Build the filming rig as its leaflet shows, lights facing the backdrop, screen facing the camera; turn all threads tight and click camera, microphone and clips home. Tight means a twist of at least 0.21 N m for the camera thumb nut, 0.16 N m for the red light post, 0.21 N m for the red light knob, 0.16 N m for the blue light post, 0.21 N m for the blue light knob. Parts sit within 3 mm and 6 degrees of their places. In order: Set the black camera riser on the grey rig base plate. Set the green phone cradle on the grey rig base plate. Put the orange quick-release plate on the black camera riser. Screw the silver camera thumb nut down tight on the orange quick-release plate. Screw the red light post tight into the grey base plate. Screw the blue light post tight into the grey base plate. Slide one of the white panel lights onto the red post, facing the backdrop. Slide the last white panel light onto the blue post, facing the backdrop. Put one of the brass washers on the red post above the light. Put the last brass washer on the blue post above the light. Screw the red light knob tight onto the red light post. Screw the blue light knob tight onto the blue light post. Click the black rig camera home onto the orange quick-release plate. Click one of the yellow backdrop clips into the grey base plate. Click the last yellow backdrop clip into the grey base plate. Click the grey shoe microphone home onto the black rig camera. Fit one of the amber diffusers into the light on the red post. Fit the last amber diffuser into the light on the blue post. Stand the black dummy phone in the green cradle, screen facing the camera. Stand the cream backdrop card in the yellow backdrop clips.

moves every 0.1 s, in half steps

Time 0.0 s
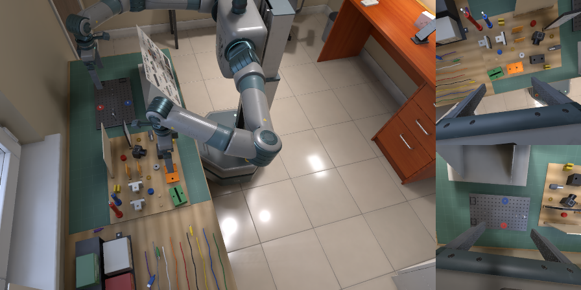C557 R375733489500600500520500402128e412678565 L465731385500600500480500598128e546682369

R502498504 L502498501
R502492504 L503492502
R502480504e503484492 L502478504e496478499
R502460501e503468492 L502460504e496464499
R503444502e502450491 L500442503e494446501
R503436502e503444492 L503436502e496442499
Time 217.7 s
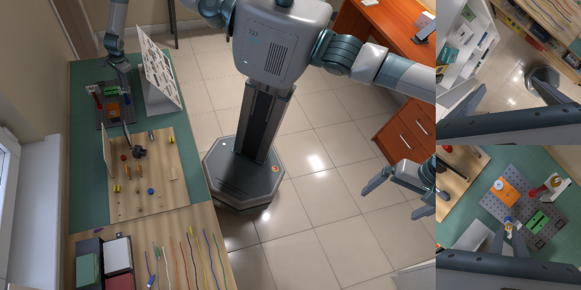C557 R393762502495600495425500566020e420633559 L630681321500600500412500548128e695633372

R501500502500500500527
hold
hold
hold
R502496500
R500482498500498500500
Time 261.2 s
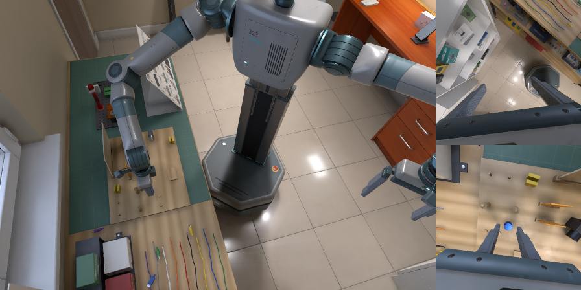C557 R440781372500600500474500596047e418692452 L631681321500600500412500548128e696633372

R500530502
R500544502
R500544502
R498530501500500500500
hold
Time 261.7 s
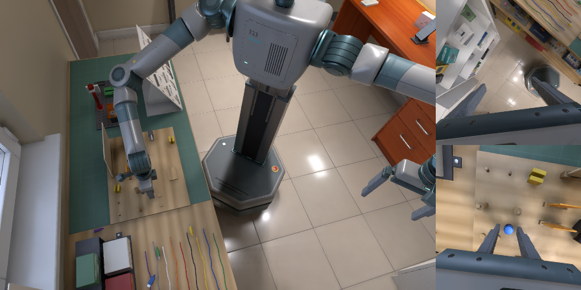C557 R440788372500600500474500596047e420695451 L631681321500600500412500548128e696633372

hold
hold
R501500502500500500460
R501500502500500500460
R500498502500500500461
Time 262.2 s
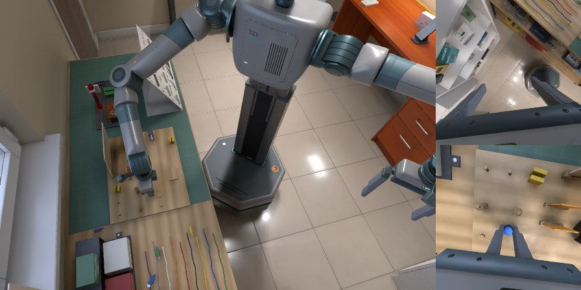C557 R440789372500600500473500596025e421696451 L631681321500600500412500548128e696633372

hold
R499496504
R498480508500496500500
R498462516500490500500
R497442540500472500500
R492434568500452500500
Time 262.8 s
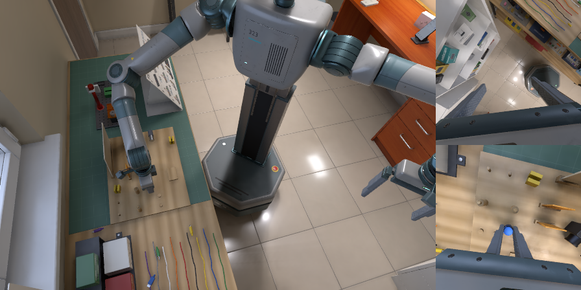C557 R440783376499600500464500593025e418693453 L631681321500600500412500548128e696633372

R490436596500432500500
R488446612500422498500
R486454620502416499500
R485460622502414499500
R484460621502412499500
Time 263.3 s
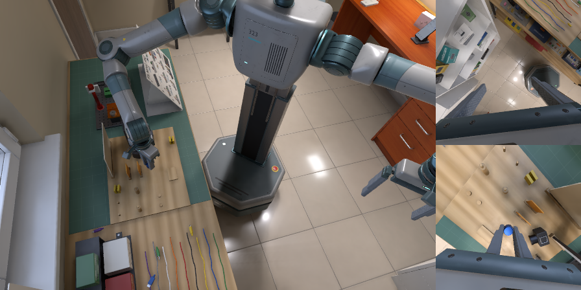C557 R437772399499600500418499558025e407683473 L631681321500600500412500548128e696633372

R482462621502412499500e464442598
R478462618502412499500
R476462618502412499500
R472460617500412500500
R470460616500414500500
